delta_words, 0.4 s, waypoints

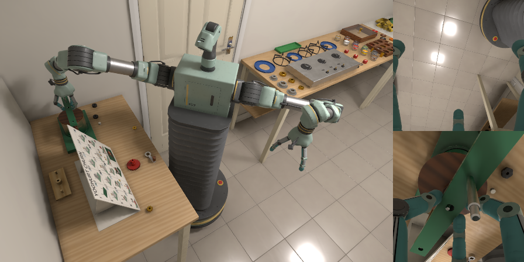R -606 924 984, -2 100 -5, 85 4 52, 29, tips 0 -32 147, 13 11 144, -16 10 143. L 475 826 660, 0 100 -1, -97 0 23, 142, tips 0 82 147, 71 -41 147, -71 -41 147. Base. Camera 1113, 5 73 68, 100 -7 0

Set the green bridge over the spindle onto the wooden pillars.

R down 11 tipaway 0 close 15t500516494i501489498m497491499 L right 0 B500500500
